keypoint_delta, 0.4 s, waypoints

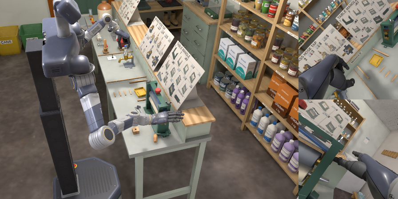R 146 1089 1196, 62 77 17, 76 -64 12, 69, tips 79 57 103, 26 138 104, 4 143 112, -15 130 110, -33 113 96. L -162 921 1826, 0 100 0, -100 0 -3, 19, tips 16 -24 125, 14 -72 125, 6 -43 74, -10 -41 66, -21 -39 60. Base. Camera 1243, 1 61 79, 100 -2 0

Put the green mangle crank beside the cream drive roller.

R499497504535470507465529496t482536479i494482514m499489506r498504497l493508491 L500500501505501500496501500t500500500i499501500m500500500l499500500 B500500500
